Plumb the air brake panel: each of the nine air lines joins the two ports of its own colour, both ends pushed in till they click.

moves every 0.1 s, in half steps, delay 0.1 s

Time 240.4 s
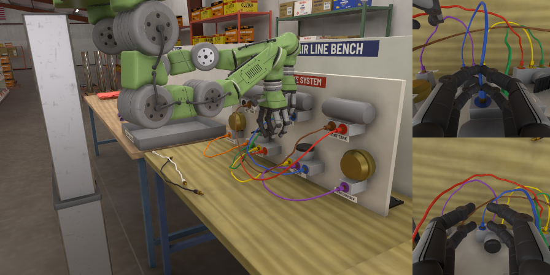C516 R554574507503600502446500584017t519483647i518517647m482517647r482483647e498534458 L569566542494600498462500592000t519504647i518493648m482492649r482509648e499509533

L509494505e493512499
L497496500e481524497
L494498497
L491498498
L491496498
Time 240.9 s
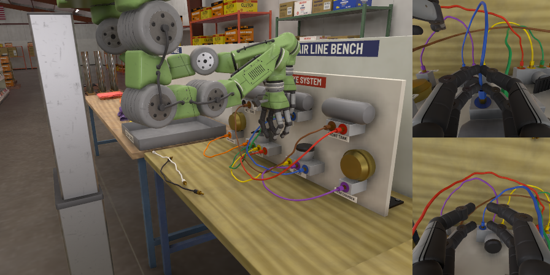C516 R556575507503600502446500584017t519483647i518517647m482517647r482483647e498533458 L569566542494600498462500592000t519504647i518493648m482492649r482509649e496513532

hold
hold
Lt500486493i500522489m500524488r500476488
Lt500490496i500515493m500518492r500482492
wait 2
L493498499
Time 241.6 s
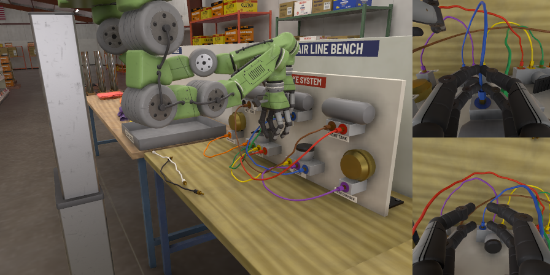C516 R556575507503600502446500584017t519483647i518517647m482517647r482483647e497533458 L568566541495600498462500592000t518504647i518492648m482492649r482509649e495513532

hold
Lt500490495i500517492m500520491r500480491
Lt500488494i500520490m500522489r500478489
Lt500486492i500522488m500525487r500475487
L496498499t500489494i500519490m500522489r500478489
L499498501t500498497i500508495m500510494r500490494
L499498501t500509499i500495498m500496497r500503497
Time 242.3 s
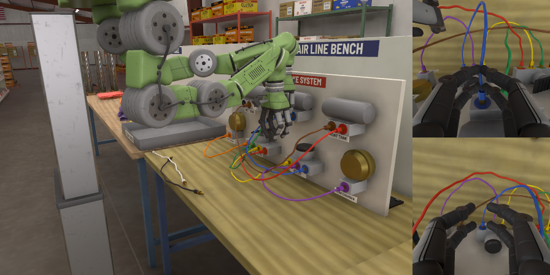C516 R556575507503600502446500584017t519483647i518517647m482517647r482483647e497533458 L568566541495600498462500592000t518504647i518492648m482492649r482509649e495514532

Lt500513500i500491499m500491498r500508498
R497500500 L494488500t500513500i500489499m500490498r500509498
R493500502 L486474503500498500500t500507500i500493500r500507500
R475504501500506500500 L466464520500494500500t500502500m500497500r500503500
R448510504499512501500 L436466547500486500500t500499500
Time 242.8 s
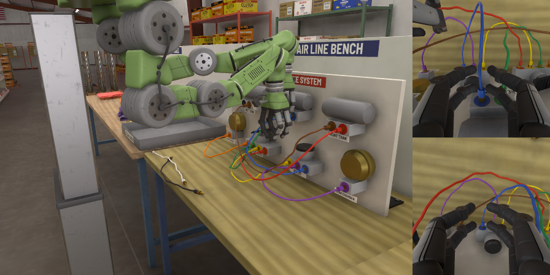C516 R555575507503600502447500585017t519483647i518517647m482517647r482483647e496534457 L567562542495600498461500592019t518518646i518483646m482483646r482517646e492512532

R427516509499518501500e464514489 L412480566500478500500
R420518514499522501500e466520490 L404498575500476500500
R424522515497522503500e468518490 L404516575500476500500
R429524516499522504500e471512490 L407528575501476501500
R431524519500524503500e471512490 L410534572501476501500
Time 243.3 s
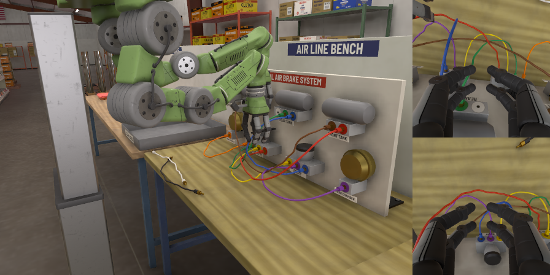C516 R538580510502600500461501592017t519483647i518517647m482517647r482483647e487537454 L547560558497600497445501584018t518517646i518483646m482483646r482517646e476516537

R434524519500524503500e477518495 L411536571501476501500e465518511
R436524523500524503500 L408536568501476501500
R437526524500526503500 L407536566500474500500
R439528528500528503500 L407540564500474500500
R441528532501528501500 L408540562501476501500
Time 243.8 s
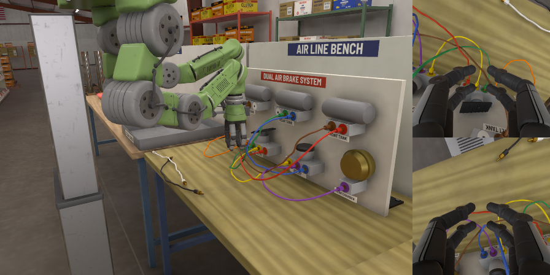C516 R519587516499600499486501599017t519483647i518517647m482517647r482483647e480541452 L520571579498600497426501567018t518517646i518483646m482483646r482517646e455526541

R445530536501530501500 L409542561501476501500
R449532538500532500500 L409542561501474501500
R452530540500532500500 L411542559501472501500
R452532540501532501500 L409544558501472501500
R454532542503534500500 L408544557501472501500
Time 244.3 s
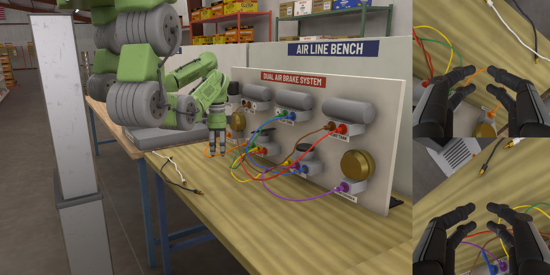C516 R506595526499600499512501599017t519483647i518517647m482517647r482483647e478542455 L498582594499600497413500549018t518517646i518483646m482483646r482517646e444532542

R455532543501536499500 L408544557501470501500
R455530543501536499500 L409544558501468501500
R457530542501536499500 L412544558501468501500
R459532541500536500500 L414544562501466501500
R461532540501536501500 L414544562503466500500
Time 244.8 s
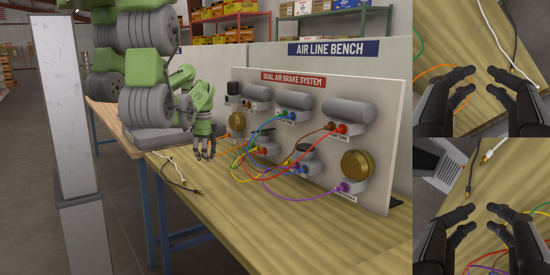C516 R492605539500600499548501588017t519483647i518517647m482517647r482483647e476542466 L470595611500600496402500520018t518517646i518483646m482483646r482517646e436539546

R461530537503538500500 L415544563503464500500
R458528534501538499500 L415544563503462500500
R456528533501536499500 L417542565503462503500
R458528532503536500500 L418542566503460503500
R459526530501538501500 L420542570504460501500
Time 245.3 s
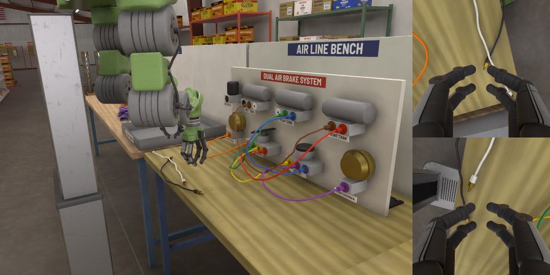C516 R482613549500600499573500569017t519483647i518517647m482517647r482483647e473542473 L449607627500600497401500489018t518517646i518483646m482483646r482517646e432542554

R459526527500538500500 L420544573504458501500
R459524525501536499500 L422540570504460501500
R463522520503532500500 L431536564504462501500
R470516516501526501500 L446528551504470501500
R482508508501516501500 L466516534504480501500
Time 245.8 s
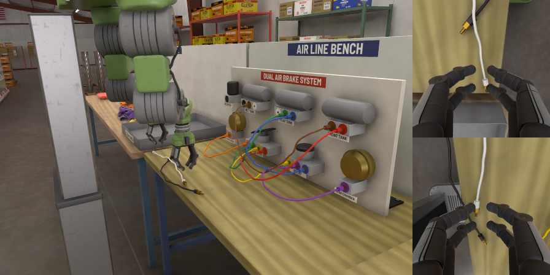C516 R472620557500600499591500541017t519483647i518517647m482517647r482483647e470541481 L428619646501600498412500453018t518517646i518483646m482483646r482517646e426542571

R490504502501508501500 L482506516503488503500
L493500505
hold
R500496497501500499500 L501496499
hold
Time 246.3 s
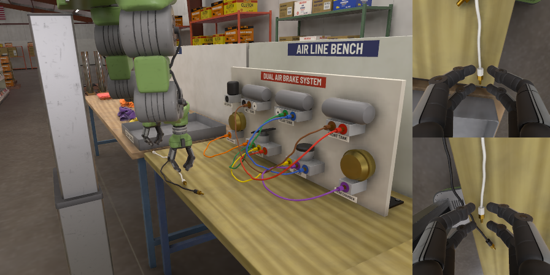C516 R469622558499600499594501533017t519483647i518517647m482517647r482483647e469541483 L423622651500600499417499444018t518517646i518483646m482483646r482517646e424541576

R497498497500500500500
hold
hold
L504496496
hold
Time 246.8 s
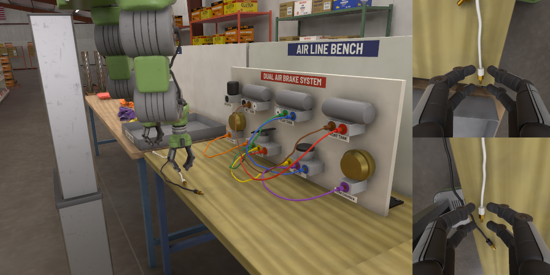C516 R469622558500600499594500533017t519483647i518517647m482517647r482483647e469541483 L423622651500600500417499444018t518517646i518483646m482483646r482517646e424541576

L503498497
hold
L500498497
R499500499
R499506501500502500500 L501504493501498499500
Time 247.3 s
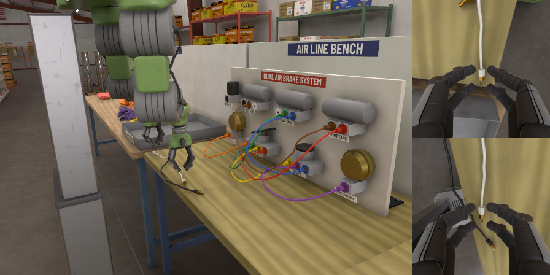C516 R469622558500600499594500533017t519483647i518517647m482517647r482483647e469541483 L424622651500600500417499444018t518517646i518483646m482483646r482517646e424541576

R498514509500506500500 L506512487501494499500
R495528517500512500500e497506530 L510528480500490500500e501504496
R494544524499518499500 L516544474501486501500
R495550520500514497500 L513550477501488501500
R496544510501508499500 L506544487503494500500
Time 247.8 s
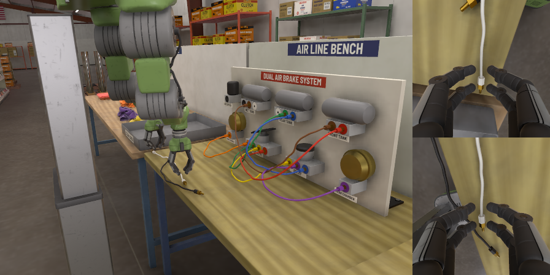C516 R468630563500600498597500523017t519483647i518517647m482517647r482483647e468541492 L427630647500600500422500437018t518517646i518483646m482483646r482517646e426544573

R497534500 L503532494501498499500
R499520499 L500518494
R500508497e500500506 L498506496e500510503
Ri500501500
Rt500499500
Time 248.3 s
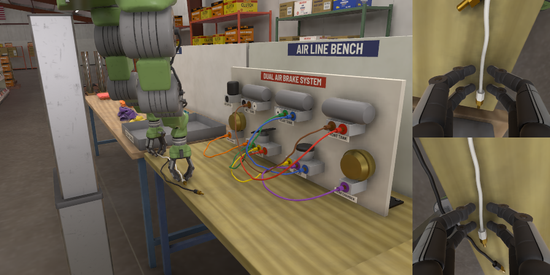C516 R468636564501600499598500521016t519484646i518516646m482517647r482483647e468541494 L427636646500600501423501436018t519516646i518483646m482483646r482517646e426546573

Rr500499500 Lt500501501
Rt500501500i500499500m500498499r500501499
Rt500504500i500496500m500494500r500505500 L500504497t500496500i500504500m500505500r500496500
R498508493m500495500 L500506497
Rt500505500i500496500m500495500 Lt500496500i500504500r500496500
Rt500505500i500496500m500495500r500505500 Lt500496500i500504500m500505500r500496500
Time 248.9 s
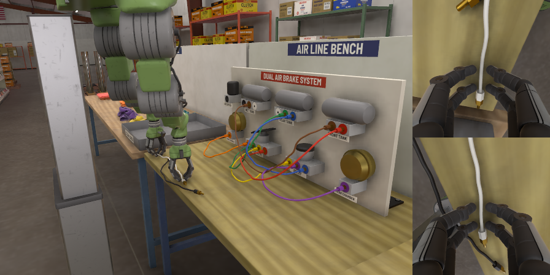C516 R467636564500600499598500521011t519486646i518514646m482513647r482487647e468541494 L427636646500600501423501436012t519514646i518486646m482486646r482514646e426546573

Ri500496500m500495500r500505500 Lt500496500i500504500m500505500r500496500
Rt500505500i500496500m500495500r500505500 Lt500496500i500504500r500496500
R503506494t500505500i500496500m500495500r500505500 L500504497t500496500i500504500m500505500r500496500
Rt500505500i500495500m500494500r500506500 L501504496t500496500i500504500m500505500r500496500
R503502494t500506499m500493499r500507499 L501498496t500495500i500505500r500495500
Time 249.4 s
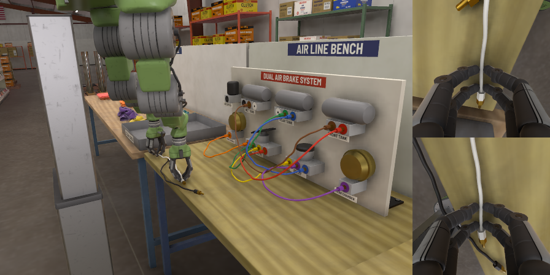C516 R467635564500600499598500521004t519490647i518510647m482509648r482489648e468541494 L427635646500600501423501436004t519510647i518490647m482491647r482511647e426547573

R501494493t500507499i500493499m500492499r500508499e500506492 L501490496t500495500m500506500r500494500
R500476497500500500500t500504499i500496499m500495498r500505498e499504489 L503472494t500494499i500507499m500507499r500493499
R497452500t500511495i500486494m500484493r500516493e500502494 L502450491t500498499i500503499m500509499r500492499e501490484
R496442504t500518491i500476488m500475487r500525487 L501442487t500496498i500504498m500506497r500494497
R494452503t500522488i500470483m500469482r500531482 L504450484t500488495i500514493m500516492r500484492
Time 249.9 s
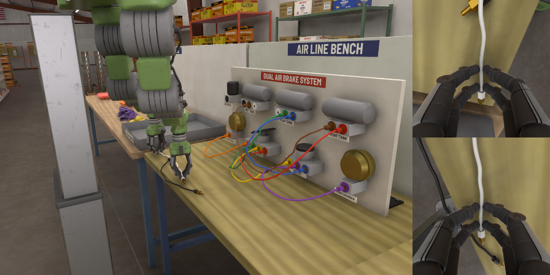C516 R467629565500600499598500521002t519491648i518510648m482508649r482490649e468542491 L428629646500600501423501436004t519510648i518490648m482492649r482510649e426545569

R494468503r500531483e499478510 L502466489t500482491i500523488m500525486r500475486e501496496
Re499486510 Lt500479489i500529484m500530482r500469483e501496501
R499496501 Lt500479489
Lr500470483
hold
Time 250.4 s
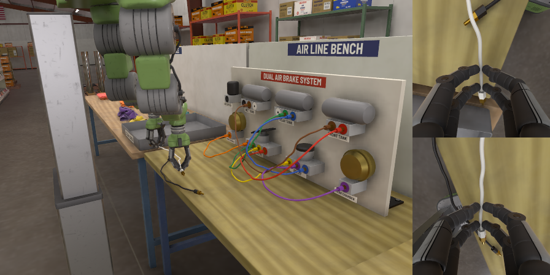C516 R467623566500600499598500521002t519492648i518510648m482508649r482490649e468539492 L428623644500600501423501436003t519508648i518490648m482492648r482510648e426544568

hold
R500498494
R501498493 L498496496
hold
hold
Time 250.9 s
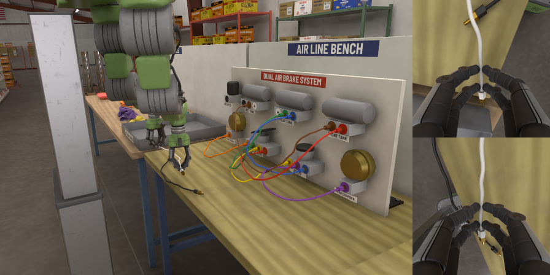C516 R467623565500600499598500521002t519492648i518510648m482508649r482490649e468539491 L428623644500600501423501436003t519508648i518490648m482492648r482510648e426544568

hold
R498498496
R503494494500498500500 L504494493500502500500
R515482492500490500500 L515484487500508503500
R534466490500480500500 L534466477500520503500
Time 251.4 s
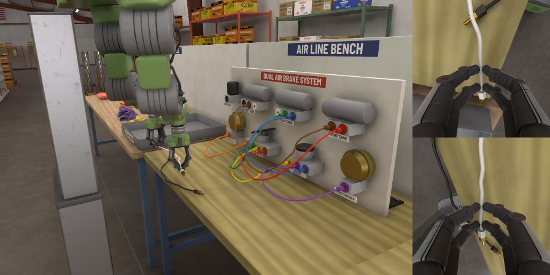C516 R467623565500600499598500522002t519492648i518510648m482508649r482490649e468539491 L428623644500600501423500437003t519508648i518490648m482492648r482510648e426544567

R556446483499468499500 L559446465500534500500
R570432480497460500500 L579432458500542500500
R574428481497456500500 L584428458500544500500
R574430484497456497500 L588426464499546499500
R570434486497458497500 L589428471499546499500
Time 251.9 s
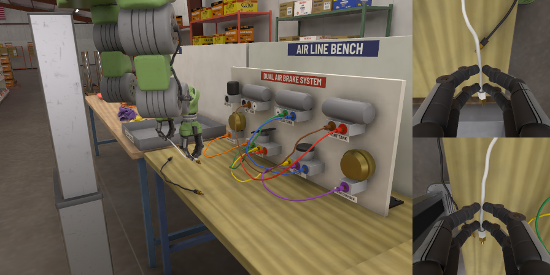C516 R484607561501600498585500553002t519492648i518510648m482508649r482490649e475536486 L447607635499600502406500467002t519508648i518490648m482492648r482510648e433541558

R565438489497460497500 L591430475497544500500
R562442492497460497500 L592430479496544499500
R560444490497460497500 L594430486496544499500
R559448492499462499500 L596430487497542500500
R556452492499464499500 L597432489497542500500
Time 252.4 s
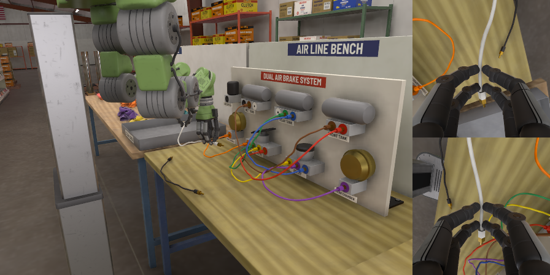C516 R500593559504600497561500579002t519492648i518510648m482508649r482490649e481532486 L470590631499600500400499504003t519508648i518490648m482492648r482510648e440534559

R554452495499464499500 L596434490499542499500
R551454498498464496500 L597436491499542499500
R551458498498464496500 L597438489497542500500
R552456499500464497500 L597440483499542499500
R557456497499460499500 L597442474500544497500
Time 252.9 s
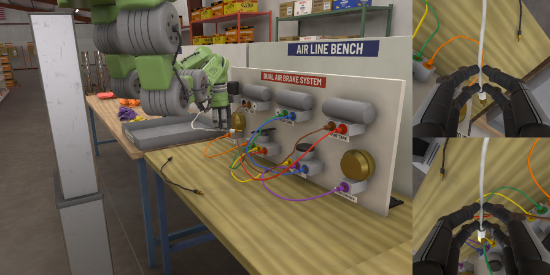C516 R515581559507600498531500595002t519492648i518510648m482508649r482490649e487528487 L497573629498600499409499542002t519508648i518490648m482492648r482510648e455522566

R561456496500458497500 L593448458503548497500
R566452493500456497500 L584456438505550494500
R570452488500454497500 L573468420507548493500
R573456485501452496500e522486506 L559482405507546490500e510526450
R572468487501456496500 L548498400507544490500
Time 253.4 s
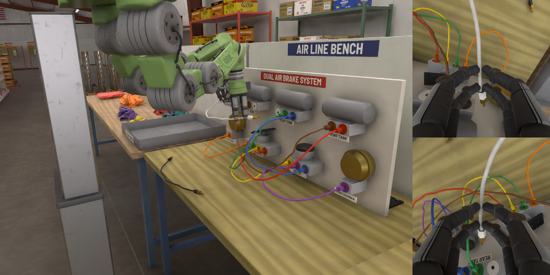C516 R535567559509600501487500599002t519492648i518510648m482508649r482490649e497522490 L523561614503600503440499580002t519508648i518490648m482492648r482510648e466518559

R568484491500462497500 L537518406505536488500
R558500496500472497500 L529530426504526490500
R538516500500484497500 L518534460500514494500
R520518502501494499500 L511524485500506497500
R506510500501498499500i500471484 L504512496
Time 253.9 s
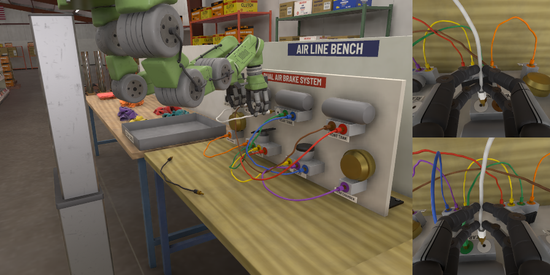C516 R550566558510599504462501592002t519492648i518510648m482508649r482490649e504521491 L532566596511599505462499592002t519508648i518490648m482492648r482510648e464526550

hold
hold
Re503508503 Le503496503
hold
hold
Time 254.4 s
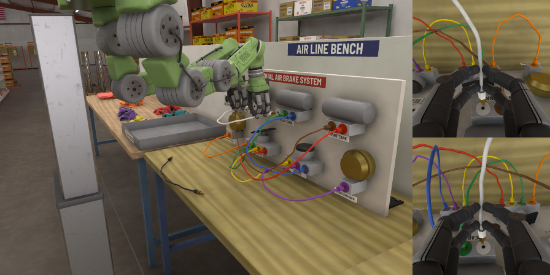C516 R551568558511599504461500592002t519492648i518510648m482508649r482490649e504522491 L532568596512599505462500593002t519508648i518490648m482492648r482510648e464527550

hold
hold
hold
R497498497 L497498497
hold
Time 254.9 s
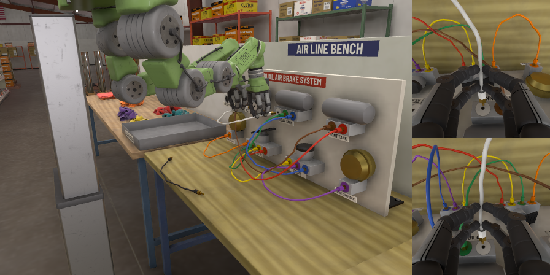C516 R551568558511599504461500592002t519492648i518510648m482508649r482490649e504523491 L532568596512599505462500593002t519508648i518490648m482492648r482510648e464527550

hold
L499498499
hold
hold
hold
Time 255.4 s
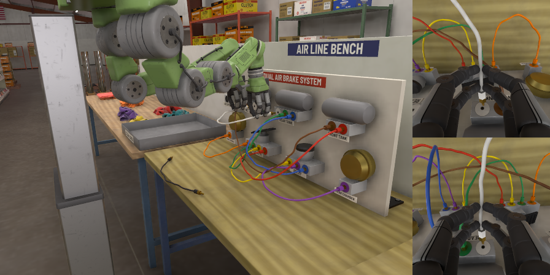C516 R551568558511599504461500592002t519492648i518510648m482508649r482490649e504523491 L532568597512599505462500593002t519508648i518490648m482492648r482510648e464527550

R504498498503498500500 L503496500499504501500
R510498498503496500500 L509496502499508501500
R511498499 L510498504499508501500
R511498499500498500500 L510498501
R510498501 L509498502
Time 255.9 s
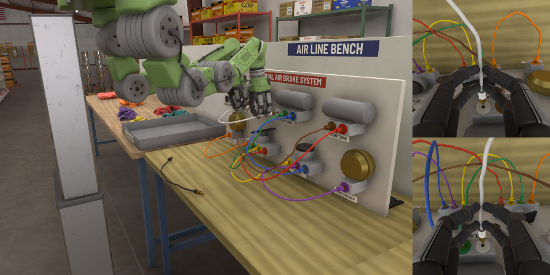C516 R552568559511599505459499591002t519492648i518510648m482508649r482490649e505523492 L534568597511599503466500594002t519508648i518490648m482492648r482510648e466526552

R507498501 L507498501
R507496501 L507496501
R507498501 L507498501
hold
L503498497
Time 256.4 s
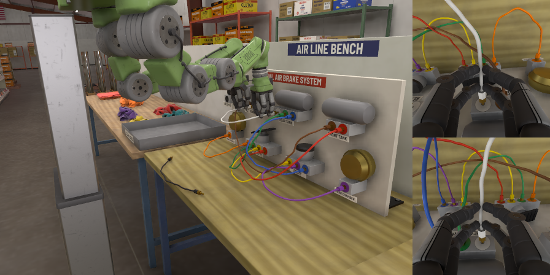C516 R555568560510599505459500591002t519492648i518510648m482508649r482490649e507521493 L536568599511599503467501594002t519508648i518490648m482492648r482510648e469524553

hold
hold
R510498501 L509498502
R519498503 L517498505
R526498507 L523498507
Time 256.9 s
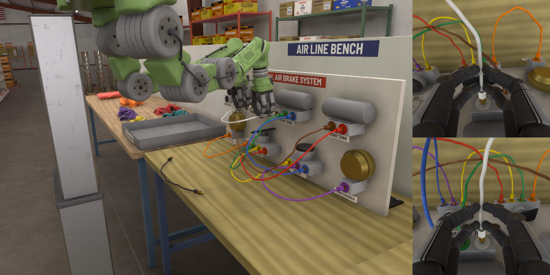C516 R556568560511599505459500591002t519492648i518510648m482508649r482490649e508520493 L537568599511599503467500594002t519508648i518490648m482492648r482510648e469524554

R527500509 L526500507
R526498507 L524500506
R526498507 L524498506501500499500
L526498507
R524498509
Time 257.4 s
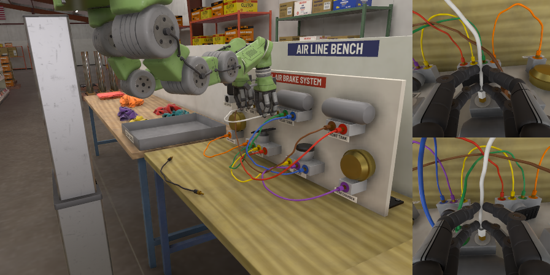C516 R558568562510599505458500591002t519492648i518510648m482508648r482490649e511516496 L539568600510599503467500594002t519508648i518490648m482492648r482510648e474522556

R524496509 L524496506
R522496506 L522494506
R508496500 L510494501
R494498495 L497496494
R493500493 L493496493
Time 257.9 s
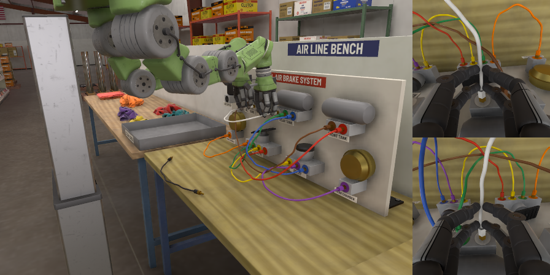C516 R558567561510599505458500591002t519492648i518510648m482508649r482490649e511517496 L539567600509600503467500594002t519508648i518490648m482492648r482510648e473522556

R493498493 L493496493
L493496493
Lm500530483
hold
R497498494
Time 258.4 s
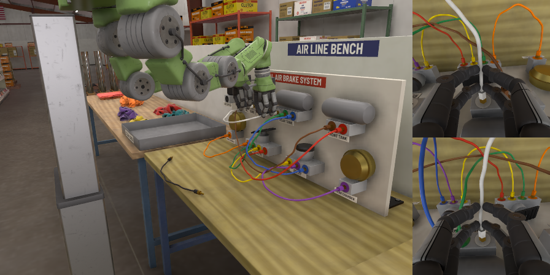C516 R557568561511599505459500591002t519492648i518510648m482508649r482490649e508519494 L539568600511599503467500594002t519508648i518490648m482492648r482510648e470524554

Rt500521489m500470483r500530483 Li500528485m500529483
R498498496t500514492i500479489m500479488r500522488 L498496496t500486492i500521489m500521488r500478488
R500498497t500502497i500495496m500496495r500506495 L500498497t500499497i500505496m500504495r500494495
R500498497t500493499i500506499m500508498r500494498 L500498497t500508499i500494499m500493498r500505498
R498494496t500492499i500508499m500509498r500492498 L499494499t500509500i500492500m500491499r500507499
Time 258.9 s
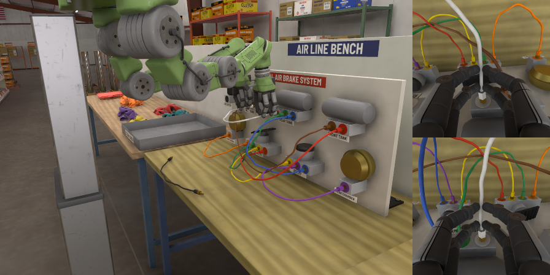C516 R557568561511599505459500591003t519491648i518509647m482508648r482490648e508519494 L539568600510599503467500594003t519509647i518490647m482492648r482510648e470524554

R493478493t500491500i500509500m500510500r500492500 L493478499t500509501i500491501m500490500r500508500
R480466490500502500500t500496500i500505500m500505500r500495500 L480464504500496503500t500503500i500495500m500495500r500505500
R449462478500510500500i500501500r500499500 L453462528497486506500i500499500r500502500
R418470465500518503500t500501500m500499500 L427470553498478509500
R403494460499524504500 L411496562496474510500r500499500e474492531
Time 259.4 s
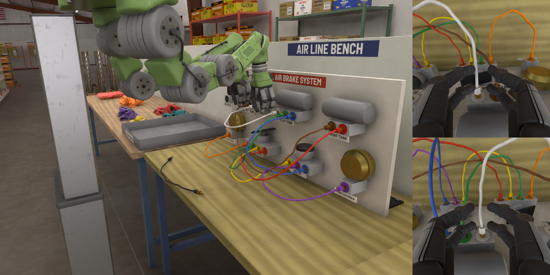C516 R553562559511599505461499592020t519482647i518518647m482518646r482482646e505519492 L534562603508600503462500593020t519518647i518482647m482482646r482518646e469520555

R399522459497526503500e446532461 L406524561495472509500e469510528
R402544459496528504500e446542459 L406546550495472509500e464524521
R406558460497528506500e448544456 L405558538496474507500e459534512
R412566463499530504500e453542457 L406564525497476506500e453544498
R415574463499532504500e456544457 L406570511500476503500e474530498
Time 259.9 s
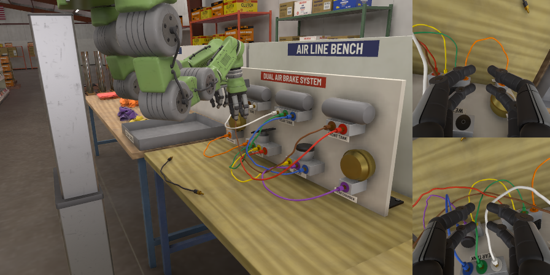C516 R525570548509600502487499599018t519483647i518517646m482517646r482483646e487530477 L506571619500600499439501579019t519518646i518483647m482483646r482517646e456525560

R419576464499532504500e478522477 L405572500501478501500e447556476
R422578467499532504500 L405574494503480500500
R426582468502532504500e468548460 L406578490503480500500e471536481
R432580473502534504500 L409576490501478499500
R437582475502536504500 L409580490501478499500
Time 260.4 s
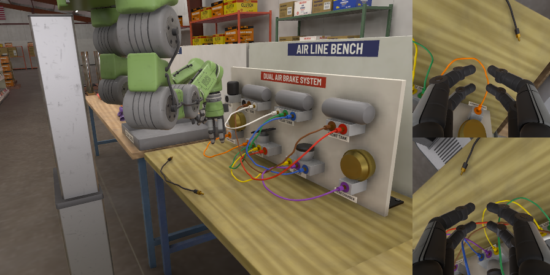C516 R506589540507600500514499599018t519483647i518517646m482517646r482483646e479539467 L484590619499600499425500566019t519518646i518483647m482483646r482517646e444535554

R441580476502536504500 L409578496503476500500
R442580477502538504500 L408578500501476501500
R442576480502538504500 L411576503501476501500
R447570481503536506500 L417570508501476501500
R455560484504534504500 L427560512501476501500
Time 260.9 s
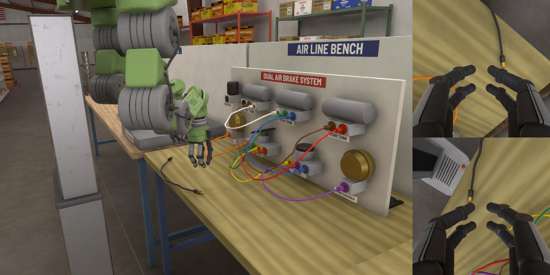C516 R489611534503600499548500588018t519483647i518517646m482517646r482483646e474547459 L459611618500600499412501548019t519518646i518483647m482483646r482517646e433546546

R468544487503524503500 L448542509501482501500
R481524491501514501500 L468524506501490501500
R491510495 L485508502500496500500
R497502497501502501500 L496500499500498500500
hold
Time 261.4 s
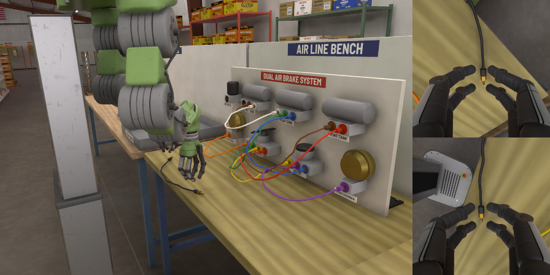C516 R482622532501600500564500577018t519483647i518517646m482517646r482483646e472550456 L446622621500600499407501536019t519518646i518483647m482483646r482517646e430549546

L500498497
R500498497
hold
R501500499
hold
hold
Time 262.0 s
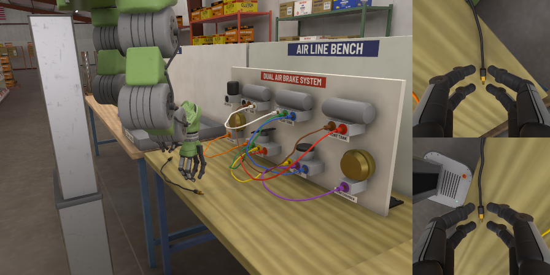C516 R482622532500600500564500577018t519483647i518517646m482517646r482483646e472550456 L447622621500600500406500535019t519518646i518483647m482483646r482517646e430549546

hold
R493506502 L495506490500498500500
R486518506499498499500 L492518485503496500500
R481536512 L488534475503494500500
R477548514499496499500 L486546471503492500500
R481548509 L489548479501494499500
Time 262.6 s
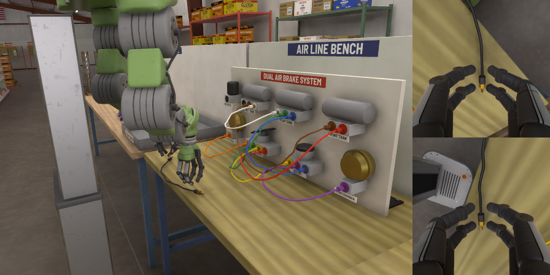C516 R479628534501600499563500578018t519483647i518517646m482517646r482483646e471551458 L445627617500600501405500532019t519518646i518483647m482483646r482517646e429551543

R490540505 L495542487
R497528500 L497528494
R499518499 L498516496501498501500
L500506497
L500504497500500500500
